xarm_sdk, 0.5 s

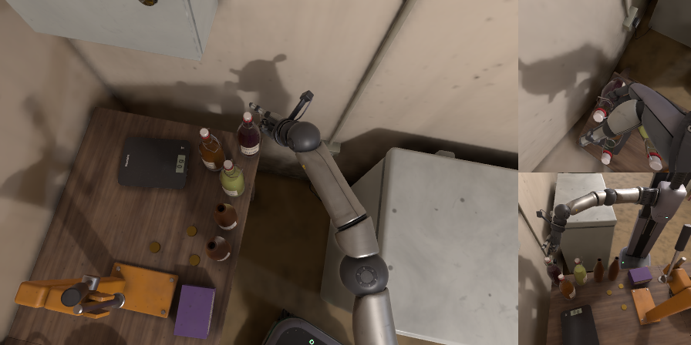R 616 -612 267, 96 -15 -23, -25 -16 -96, 55, tips 12 -6 105, 13 86 105, 5 37 63, -8 34 55. Camera 416 -283 1037, 15 -24 -96, -85 -52 0
arm.set_servo_cartesian([615.8, -612.4, 266.7, -103.3, -10.9, -96.3])
arm.set_gripper_position(580)
arm.move_thumb(12.4, -6.1, 104.5)
arm.move_index(12.7, 86.1, 104.8)
arm.move_middle(5.1, 36.9, 62.6)
arm.move_ring(-8.5, 33.8, 55.5)

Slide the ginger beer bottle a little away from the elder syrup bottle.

arm.set_servo_cartesian([591.5, -593.1, 293.9, -105.4, -25.9, -83.9])
arm.set_gripper_position(567)
arm.move_thumb(12.5, -6.2, 104.5)
arm.move_index(12.7, 84.1, 105.8)
arm.move_middle(5.1, 36.9, 62.7)
arm.move_ring(-8.5, 33.6, 55.2)
